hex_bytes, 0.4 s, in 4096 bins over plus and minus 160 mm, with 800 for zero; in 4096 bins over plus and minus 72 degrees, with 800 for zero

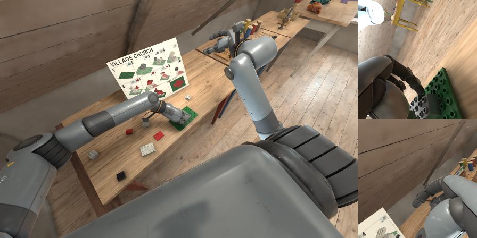R 132 256 533, -72 50 49, 48 -16 86, 41, tips 17 6 124, 27 83 125, 6 44 74, -13 40 66. L 8 566 362, 38 84 38, -83 13 54, 26, tips 14 -15 123, 26 -70 125, 6 -44 66, -13 -42 58. Camera 602, 0 84 54, 100 0 0

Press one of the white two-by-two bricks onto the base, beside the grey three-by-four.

5BE74AABE9D660D64A99380084C7F47F87B480A8008048058018107FF82F8DB4928008007FF9D980680080E8027C77FF8007FD833803813836
